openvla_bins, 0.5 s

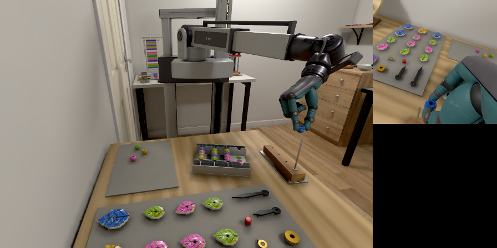R 302 4 515, 7 100 -3, -99 7 -10, 0, tips 16 36 122, 16 63 122, 7 32 70, -8 29 64, -17 31 56. Camera 372, -2 -92 -40

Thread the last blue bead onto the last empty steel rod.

129 136 120 128 128 128 0 128 128 128 128 128 128 128 128 128 128 128 128 128 128 128
